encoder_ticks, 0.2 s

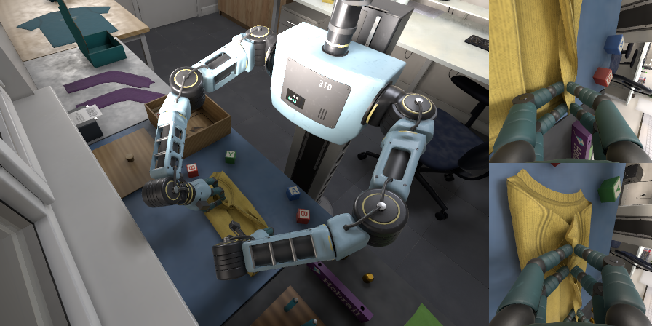R joints 83 11 -102 54 -56 103 49, 433 -64 44, -66 8 -75, -74 8 67, 0, tips 18 -4 131, 19 12 131, -19 7 133, -19 -9 132. L joints 80 21 -101 61 -66 110 -144, 416 153 29, -70 8 -71, -70 8 71, 0, tips 18 0 131, 19 -15 130, -19 -12 130, -19 5 131. Torso joints 598. Base. Camera 690 259 716, -48 -41 -78, -69 73 4
2992,2173,886,2659,1407,3218,2605,0,18,-4,131,19,12,131,-19,7,133,-19,-9,132,2960,2282,900,2741,1299,3303,408,0,18,0,131,19,-15,130,-19,-12,130,-19,5,131,598,0,0,2048

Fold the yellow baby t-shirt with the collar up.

2994,2173,888,2658,1408,3220,2607,0,18,9,123,19,-12,119,-19,-18,117,-19,15,118,2962,2282,901,2744,1301,3305,411,0,18,-11,123,19,7,120,-19,8,120,-19,-15,118,599,0,0,2048
